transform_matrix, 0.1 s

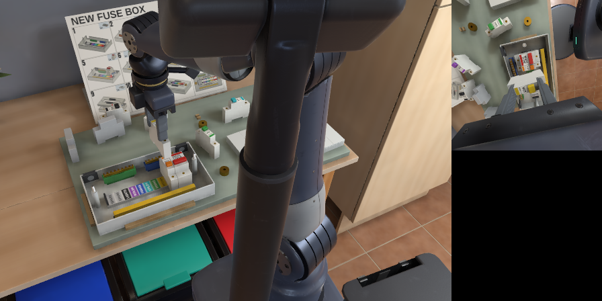R 405 165 198, 1 0 -100, -98 -17 0, 44. Camera -290 292 806, 66 -28 -70, -36 -93 3
matrix: 0.173 -0.985 0.005 0.405 -0.985 -0.173 -0.004 0.165 0.005 -0.004 -1.000 0.198; gripper: 0.044

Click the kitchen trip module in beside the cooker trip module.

matrix: 0.097 -0.995 -0.003 0.393 -0.995 -0.097 0.004 0.177 -0.004 0.003 -1.000 0.149; gripper: 0.035
